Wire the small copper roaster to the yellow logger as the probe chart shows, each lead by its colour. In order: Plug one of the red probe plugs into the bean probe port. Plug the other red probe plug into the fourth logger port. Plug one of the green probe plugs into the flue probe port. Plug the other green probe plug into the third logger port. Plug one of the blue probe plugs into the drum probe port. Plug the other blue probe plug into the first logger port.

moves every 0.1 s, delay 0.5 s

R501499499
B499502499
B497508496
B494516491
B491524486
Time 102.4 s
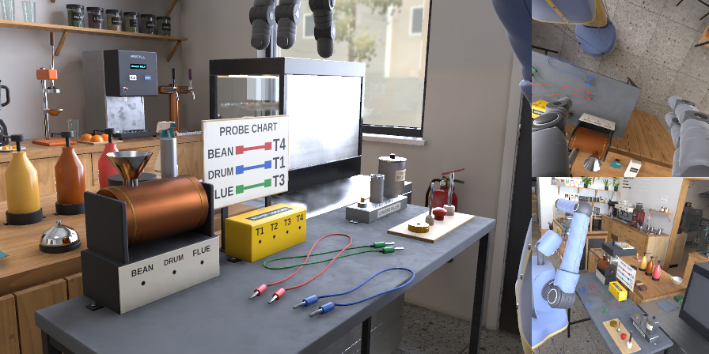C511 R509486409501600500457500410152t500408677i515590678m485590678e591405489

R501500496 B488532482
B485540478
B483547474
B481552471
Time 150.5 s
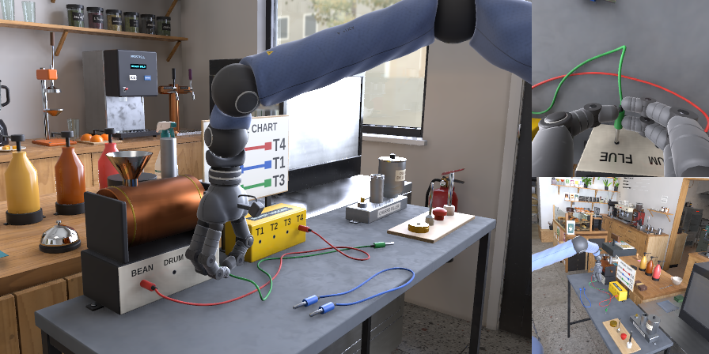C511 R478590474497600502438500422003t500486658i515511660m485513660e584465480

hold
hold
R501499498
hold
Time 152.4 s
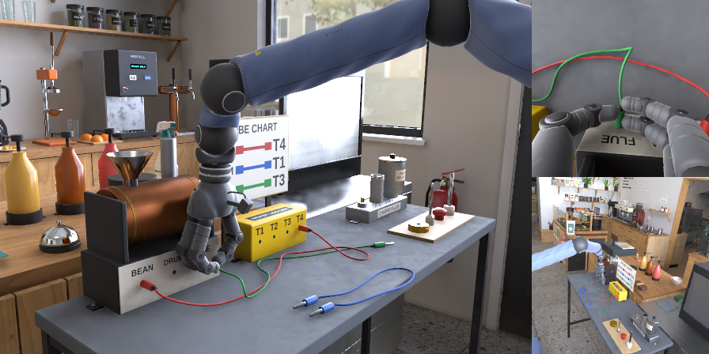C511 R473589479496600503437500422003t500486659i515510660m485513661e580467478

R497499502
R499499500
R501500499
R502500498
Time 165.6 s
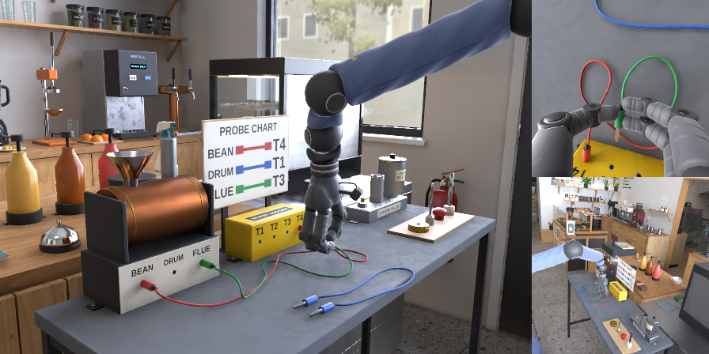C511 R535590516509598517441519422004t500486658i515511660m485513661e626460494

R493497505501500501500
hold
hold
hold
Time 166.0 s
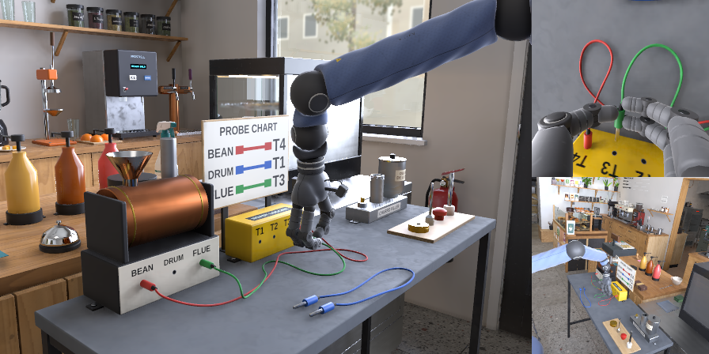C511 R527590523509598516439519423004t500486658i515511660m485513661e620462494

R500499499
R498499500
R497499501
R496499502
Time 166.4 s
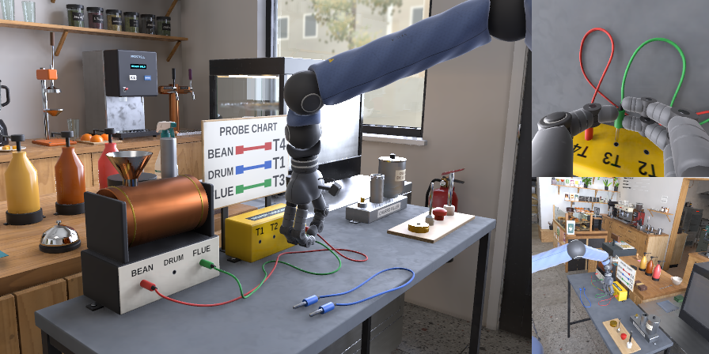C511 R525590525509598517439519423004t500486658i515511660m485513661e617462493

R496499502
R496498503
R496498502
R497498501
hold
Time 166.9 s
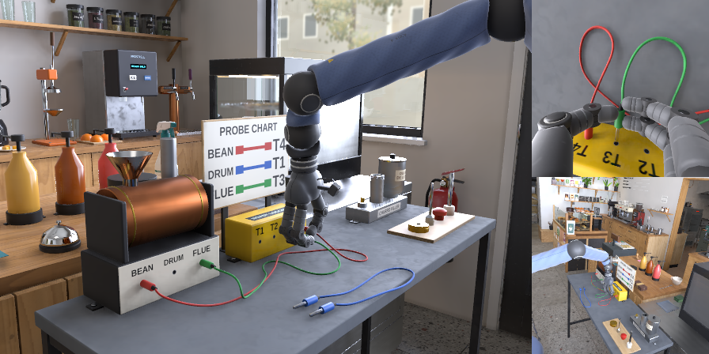C511 R524590526509598517439519423004t500486658i515511660m485513661e616463493

hold
hold
R497498501t500517489i500485491m500483490
R494498504501500500500t500518489
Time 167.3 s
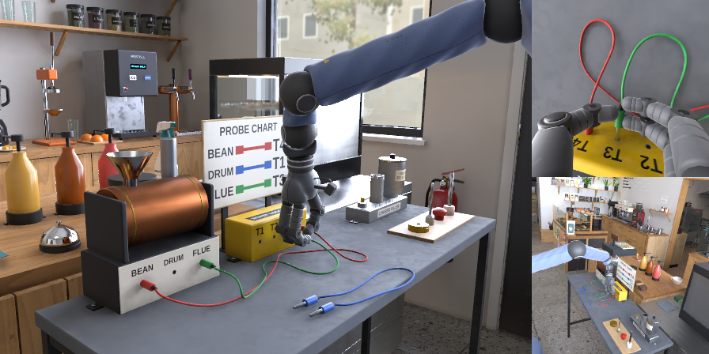C511 R523590527509598517439519423004t500486658i515511660m485514661e614463493

R492498505501500501500m500482490
R491497506
R491497506
R491498505
R492498505
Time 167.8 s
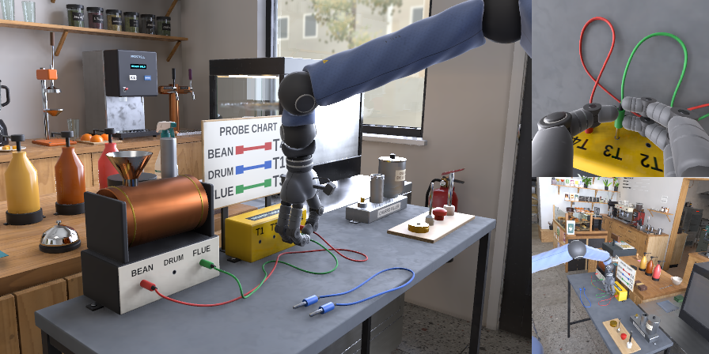C511 R522590528509598517439519423004t500486658i515511660m485513661e614463493

R495499503
R495499503
R495498503
R495499503
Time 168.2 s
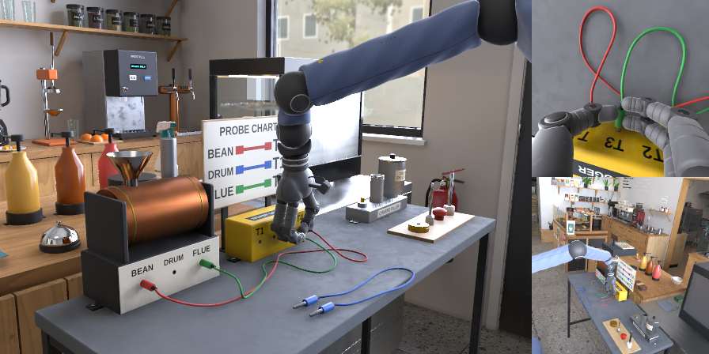C511 R519589530508598518439519423004t500486658i515511660m485514661e611465492

hold
hold
R497499501
R499498499
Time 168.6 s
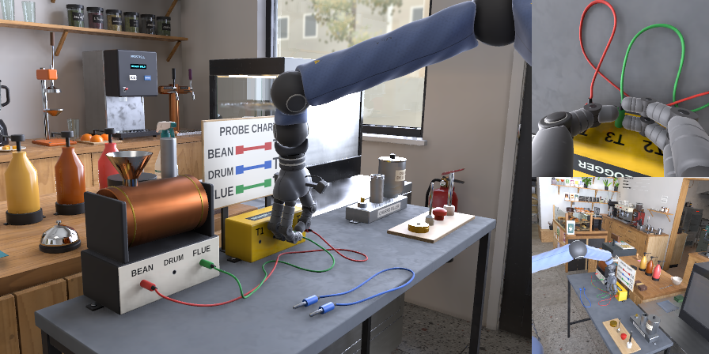C511 R518590531508598517439519423004t500486658i515511660m485514661e610465492

R501499498
R502499497e500498499
Re499499499
hold
hold
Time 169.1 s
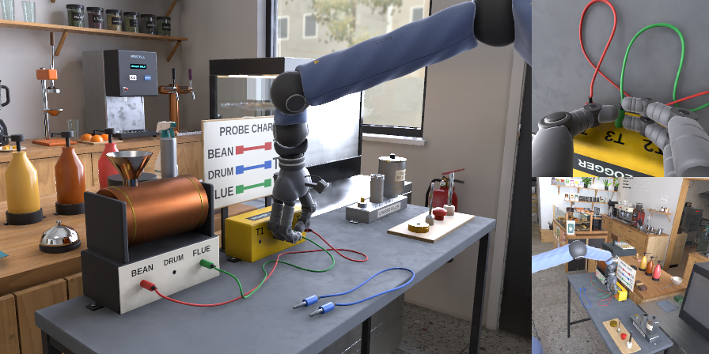C511 R518590531508598518439519423004t500486658i515511660m485514661e610465492

R501498498
hold
hold
R501498498
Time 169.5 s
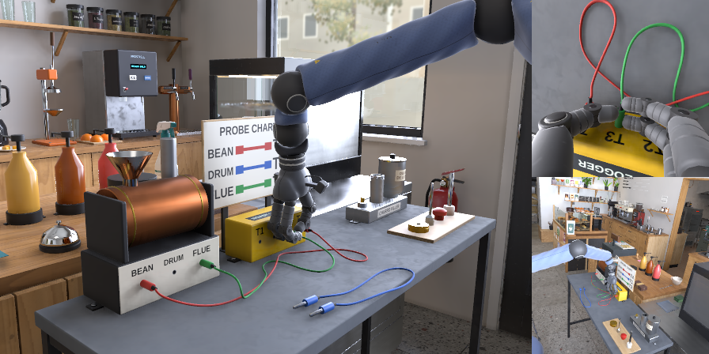C511 R518590531508598518439519423004t500486658i515511660m485513661e610464492

Rt500517490m500483490
Rt500509494i500493495m500491493
Rt500498499i500504499m500501497
Rt500492501i500509500m500507498
Rt500491501i500510500m500507499
Ri500508501
Rt500498501i500503501m500502501
hold
R501497497t500501500i500499500
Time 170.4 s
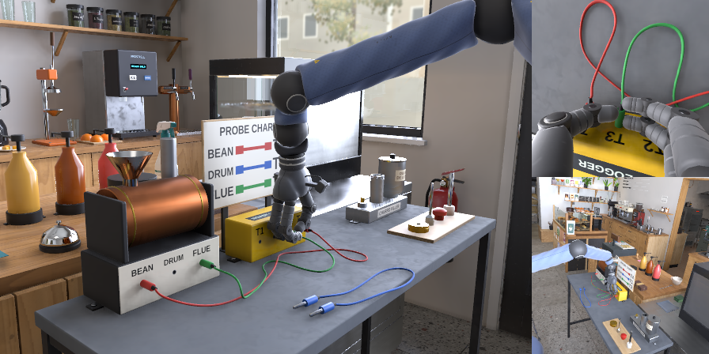C511 R518589531508598518439519423006t500485658i515512659m485515661e610464492

R505491493
R510484487500498500500
R513477478499494501500
R512477469498488501500
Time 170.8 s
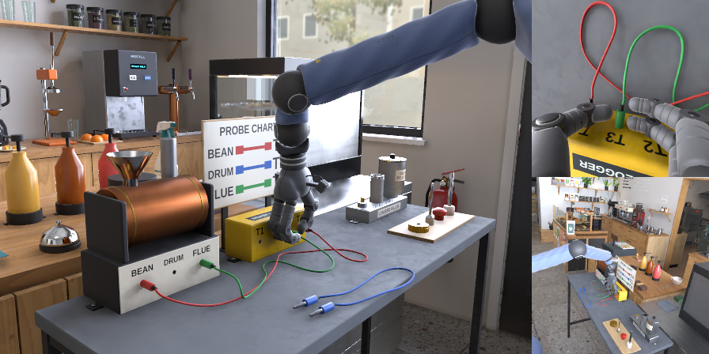C511 R518589531508598518439519423022t500477659i515522660m485521660e611464492

R508484460496481501500e523487499
R503492456494475501500e521497504
R502497457492472501500e521510511
R501499461492471501500e516511510
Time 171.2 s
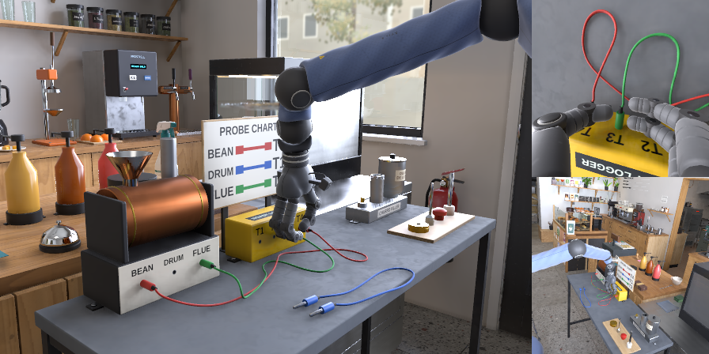C511 R520587529508598518440519422021t500478659i515521660m485521660e614461491

R500499464492471500500
R499498464492472499500
R500498464493472498500
R500499464493472498500
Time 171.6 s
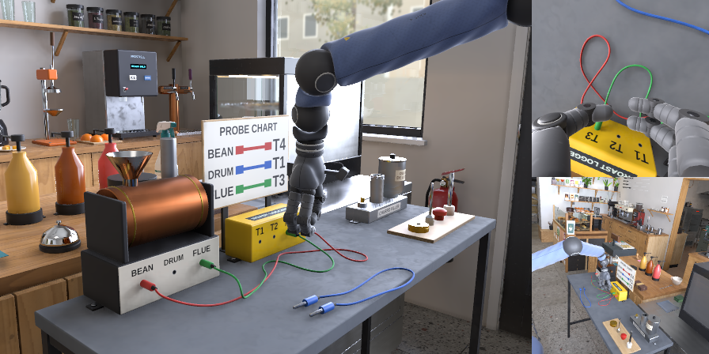C511 R523580511500599513466513407021t500478659i515521660m485521660e627457492

R499499464493472497500e488495495
R499500463493472496500e483493492
R499500461494473496500e479493490
R499501458495474496500
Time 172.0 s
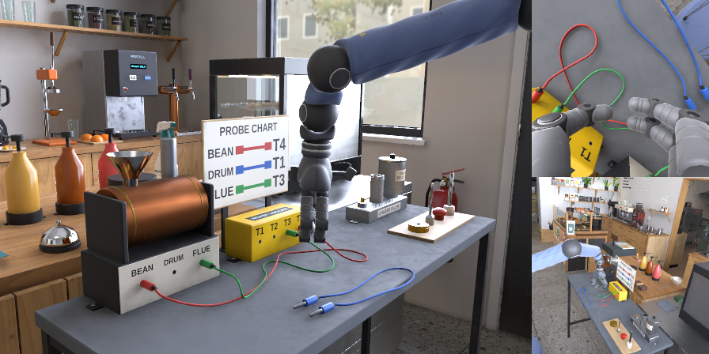C511 R523580498497600503502503400021t500478659i515521660m485521660e629457493

R500502458496476496500
R500505463497481496500
R500509474498489497500
R500511484
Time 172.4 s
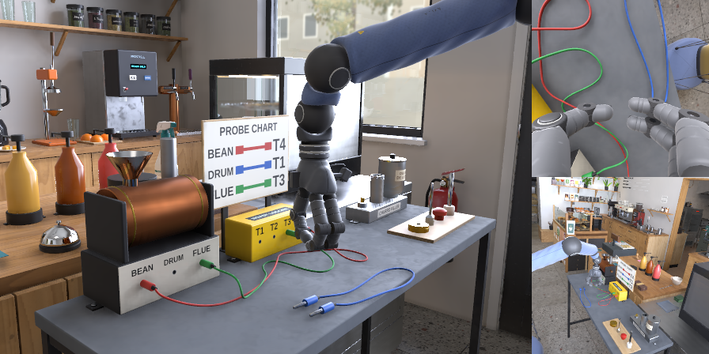C511 R523580481503600492546491412021t500478659i515521660m485521660e622453489

R500508492499499500500
R500503496499499500500
hold
hold
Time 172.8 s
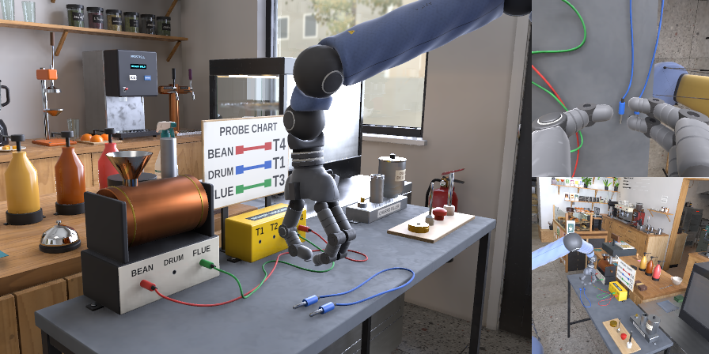C511 R522582465512599489571484431021t500478659i515521660m485521660e613452485

hold
hold
hold
R500508499
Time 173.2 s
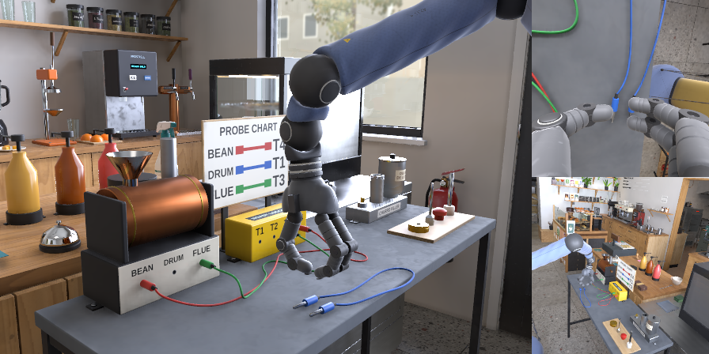C511 R523585462513598488572483433021t500478659i515521660m485521660e612453486

R500518498e493511505
R500525498500501500500e491515506
R499524498
R500519498
R500512499
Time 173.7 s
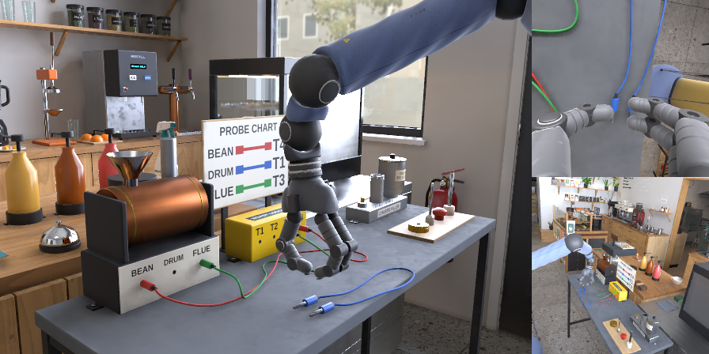C511 R522585462513598488572483433021t500478659i515521660m485521660e612453486

R500506499
hold
hold
hold
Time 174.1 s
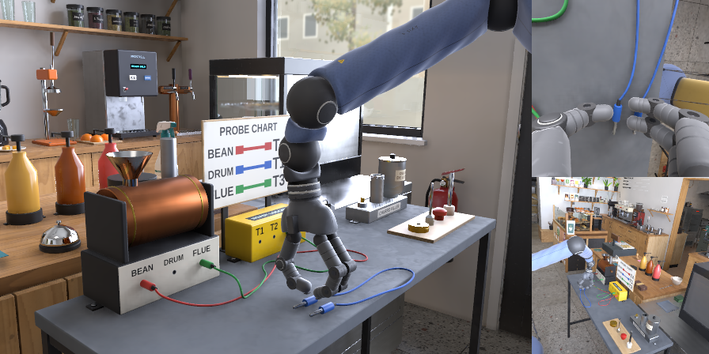C511 R522597462513598488572482433021t500478659i515521660m485521660e608459488

R500501498t500504500i500495500m500495500
hold
R500501498i500495500m500495500
Rt500503501i500495500m500496500
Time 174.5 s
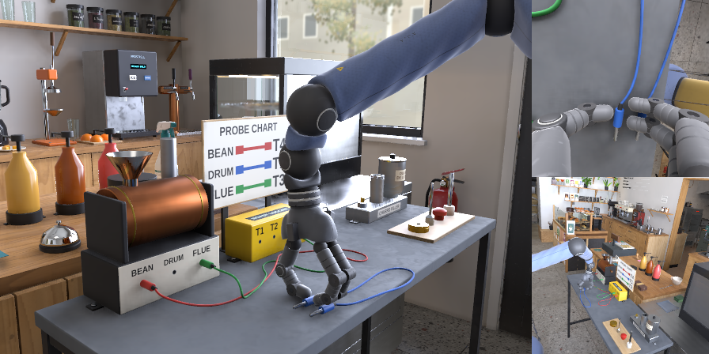C511 R522598462512598488572482433020t500478658i515521660m485521660e608461489

Rm500496500
Rt500498501i500499500m500501500
Rt500501499i500497498m500497499
Rt500502499
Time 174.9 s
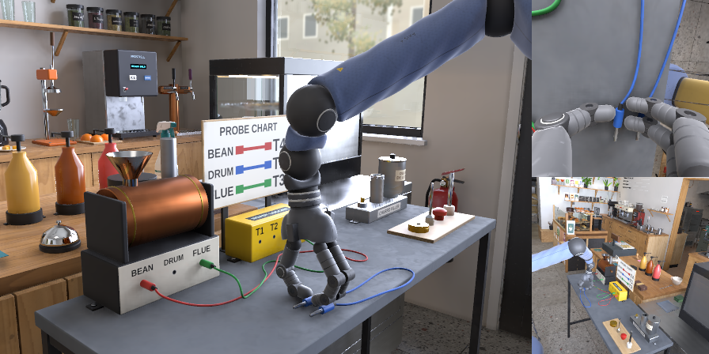C511 R522598462512598488572483433012t500482658i515517660m485516660e608461489

R500500499
hold
hold
R500494499
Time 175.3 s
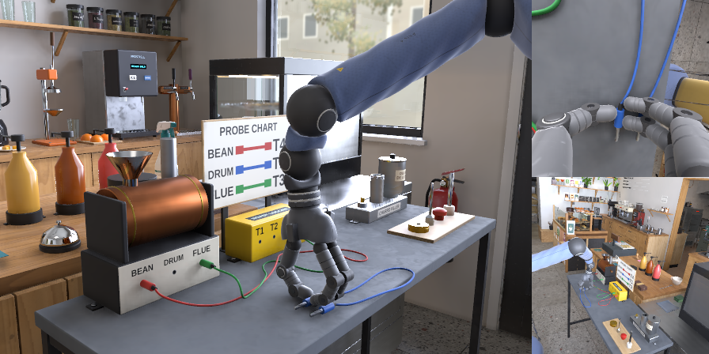C511 R522598462512598488572483433009t500483658i515514660m485514660e608461489

R499486498501501500500
R494477496501506501500i500497499
R488471495501511501500t500502499
R482472494501518501500t500503499m500497499e501494497
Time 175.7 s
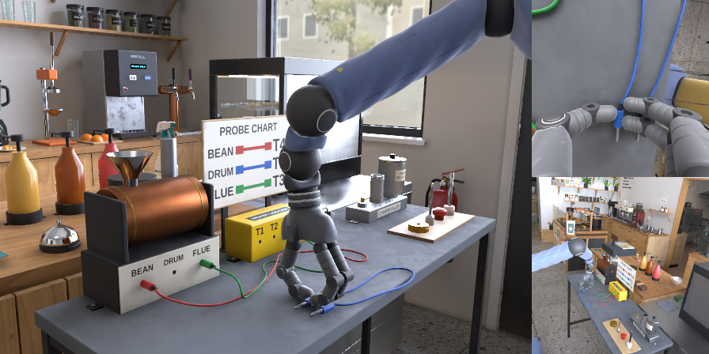C511 R522599462512598488572483433008t500483657i515514660m485513660e608461489

R477476492502524502500i500497499e498498498
R476481491502526502500t500504498m500496498e497503500
R476484491502527502500t500505498i500496499m500495498e495505501
R476487492503527502500
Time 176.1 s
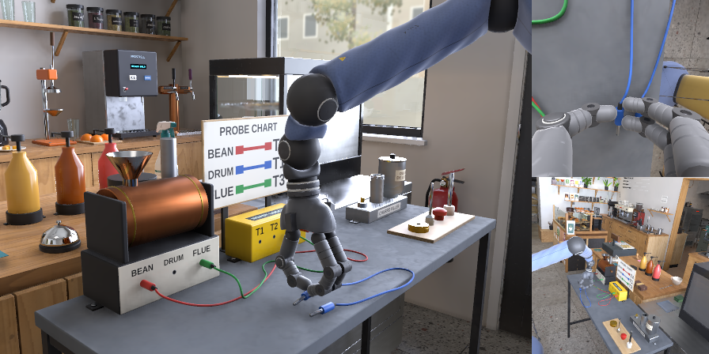C511 R521592461511599488568484428007t500484658i515512659m485513660e609459488

R476490491503527502500t500506497i500495498m500494497
R476495491503526501500t500507497m500493497
R476498491503527501500i500495498
R475500491503527501500t500508496m500492497e480508495
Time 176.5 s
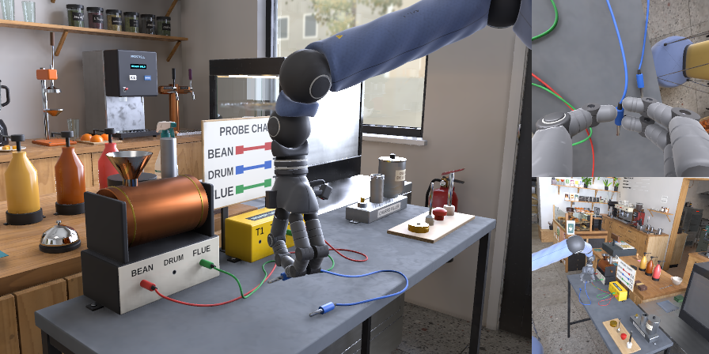C511 R511583459504599488540487409006t500484658i515512659m485513660e609457487

R474503490503527501500t500509495i500494497m500491496e477508493
R473505490503526500500
R472507490503526500500t500510494i500493496m500490495
R472510491503523500500
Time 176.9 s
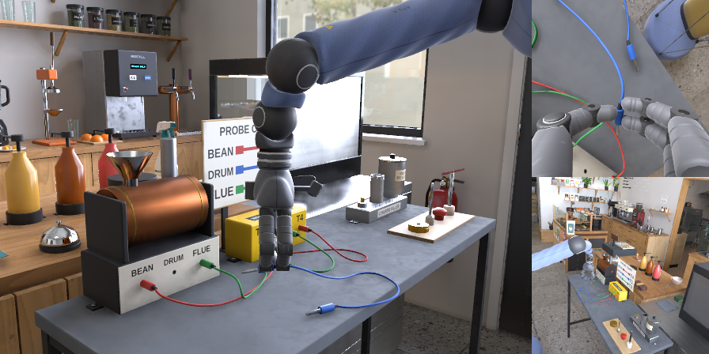C511 R501580456499600492502492400005t500484659i515511659m485513660e604459487

R474512492503519500500t500511494i500492496
R480513496502513500500m500489495
R486513499501507500500
R493508501t500513492i500491495m500488493
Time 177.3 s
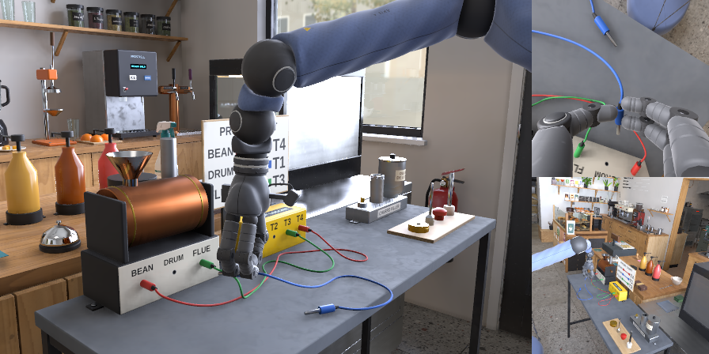C511 R489582453497600498464497407005t500484659i515510660m485513661e594462484

R497503499501501501500
hold
Rt500514492i500490495m500487493
hold
